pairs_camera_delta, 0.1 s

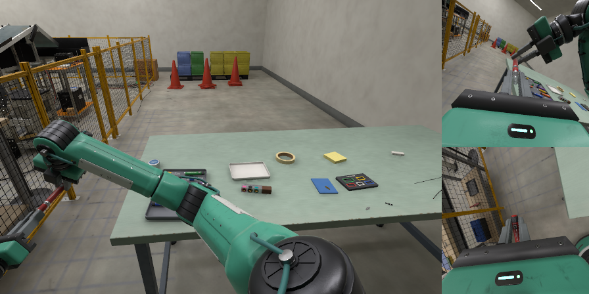R -463 111 690, -40 62 68, 90 39 18, 15. L -473 178 597, 6 -53 85, 95 -24 -22, 14. Camera 597, 0 -89 -46

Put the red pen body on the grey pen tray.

R: position x=+0 y=+0 z=+0 rotation rx=-0.2 ry=+0.0 rz=+0.1 grip=-15 | L: position x=+0 y=-1 z=+1 rotation rx=+1.9 ry=-12.5 rz=+20.3 grip=-5
